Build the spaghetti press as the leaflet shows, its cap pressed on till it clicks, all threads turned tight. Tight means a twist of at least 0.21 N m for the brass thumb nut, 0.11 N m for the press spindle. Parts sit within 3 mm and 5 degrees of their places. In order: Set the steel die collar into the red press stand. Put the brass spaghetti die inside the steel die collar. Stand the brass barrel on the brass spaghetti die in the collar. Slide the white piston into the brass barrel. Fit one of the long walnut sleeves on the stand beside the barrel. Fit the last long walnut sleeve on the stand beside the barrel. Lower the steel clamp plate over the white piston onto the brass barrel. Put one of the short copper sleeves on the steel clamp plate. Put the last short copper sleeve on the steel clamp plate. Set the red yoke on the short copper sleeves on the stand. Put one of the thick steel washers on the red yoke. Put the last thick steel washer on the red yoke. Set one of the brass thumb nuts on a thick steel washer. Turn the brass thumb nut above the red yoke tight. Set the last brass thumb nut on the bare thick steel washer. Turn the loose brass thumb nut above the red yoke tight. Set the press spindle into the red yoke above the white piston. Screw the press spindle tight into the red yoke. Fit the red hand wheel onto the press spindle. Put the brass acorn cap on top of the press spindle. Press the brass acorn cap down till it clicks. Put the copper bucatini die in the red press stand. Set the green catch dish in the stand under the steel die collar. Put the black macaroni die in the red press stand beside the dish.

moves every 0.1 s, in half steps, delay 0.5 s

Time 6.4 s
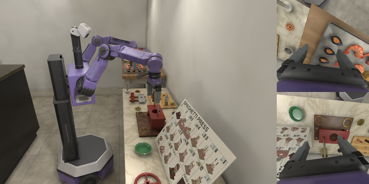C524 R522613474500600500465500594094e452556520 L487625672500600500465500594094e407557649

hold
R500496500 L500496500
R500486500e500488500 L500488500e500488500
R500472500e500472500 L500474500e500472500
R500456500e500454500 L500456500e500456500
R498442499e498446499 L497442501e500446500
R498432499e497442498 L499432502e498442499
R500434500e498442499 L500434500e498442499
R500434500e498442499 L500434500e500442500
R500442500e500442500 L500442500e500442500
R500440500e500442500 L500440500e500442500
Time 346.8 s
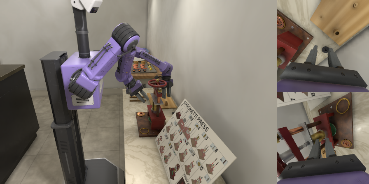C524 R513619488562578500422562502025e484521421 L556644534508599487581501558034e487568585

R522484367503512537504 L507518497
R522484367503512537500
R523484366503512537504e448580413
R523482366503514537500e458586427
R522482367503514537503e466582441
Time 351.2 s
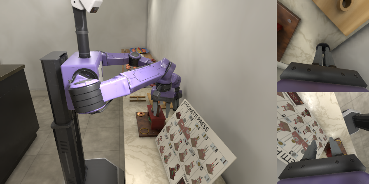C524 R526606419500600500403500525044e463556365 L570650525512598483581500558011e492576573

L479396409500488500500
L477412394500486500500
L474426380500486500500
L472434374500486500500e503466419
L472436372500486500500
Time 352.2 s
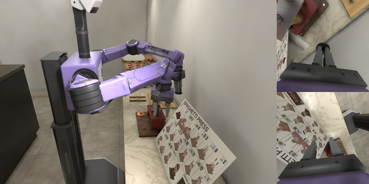C524 R526606419500600500403500525044e463556365 L564611497514598485574500567011e491554558

L409432419500482500500e470448472
L393434440499482502500e466438498
L380438465500482500500e461424521
L371442483499484502500e456420536
L366448496499484502500e450420542
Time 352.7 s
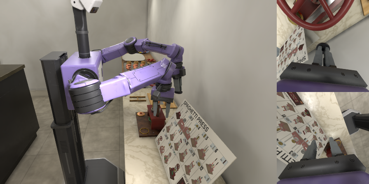C524 R526606419500600500403500525044e463556365 L555598473516598487566500575011e488547541

L364458502501484503500e447426543
L369490505501484503500e452440539
L381528506502486501500e462456531
L412576504e485482521
R500500500 L447612505e506506509
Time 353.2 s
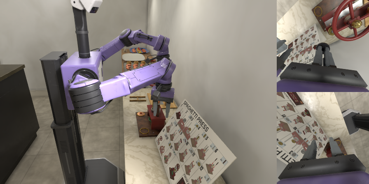C524 R526606419500600500403500525044e463556365 L533586465518598488557500582011e480533544

L476634504499498502500e524526496
L492644502e531536489
L497644501e533542481
L497642501e535546475
L497642501
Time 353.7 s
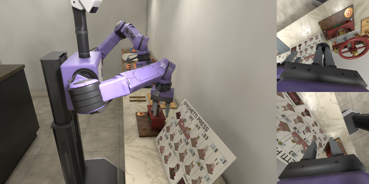C524 R526606419500600500403500525044e463556365 L511592466518598490549499587011e474525549

L499644502
L499644502e530554460
L499642502e528558459
L499638502e528564459
L499628502e524564458
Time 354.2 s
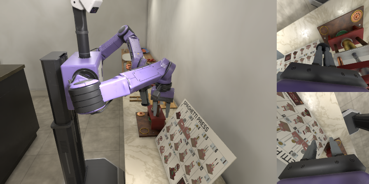C524 R526606419500600500403500525044e462556365 L510623466518598490549500587011e481533546

L500604500e523562474
L500576500e522558488
L500544500e516540501
L502522501
hold
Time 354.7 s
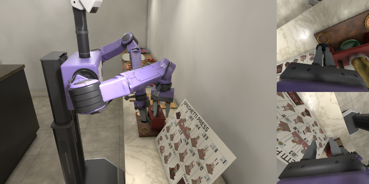C524 R526606419500600500403500525044e462556365 L510648466517598490549500587011e486545537

hold
hold
hold
hold
L499502502
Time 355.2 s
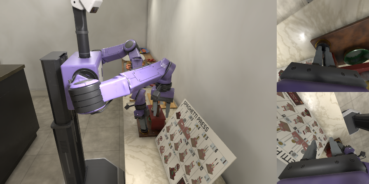C524 R526606419500600500403500525044e462556365 L510659466518598490549500587011e489552536

L497504501
L497508501
L497508501
L500510500
L500510500e507516504
L500510500e509522508
L500510500e510524514
L502508501e508520510
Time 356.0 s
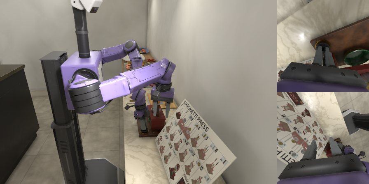C524 R526606419500600500403500525044e462556365 L510660466518598490549500587011e489553536

hold
L500502500
hold
hold
L500502500500500500510
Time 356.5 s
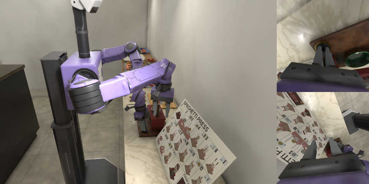C524 R526606419500600500403500525044e462556365 L510662466518598490549500587011e491556537

L500502500500500500506
hold
hold
L499492502
L499480502
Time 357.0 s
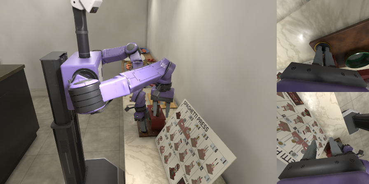C524 R526606419500600500403500525044e463556365 L510662466518598490549500587016e491557537

L489462503500500500508
L471448508499496497500
L448444515498492496514e479438511
L430454522497488493500e472430506
L426468524497488493505e472438499
L436480519497490493500e474450493
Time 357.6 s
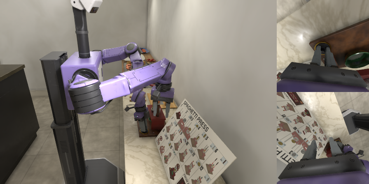C524 R526606419500600500403500525044e462556365 L510661466518598490549500587018e491555538

L455490515498492496500
L474494507
L488498504500498500500
hold
hold
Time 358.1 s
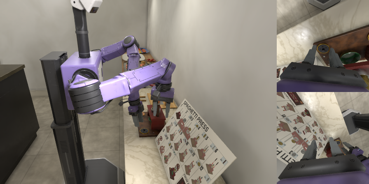C524 R526606419500600500403500525044e463556365 L498651470522597489543500590044e486543539

hold
hold
hold
hold
hold
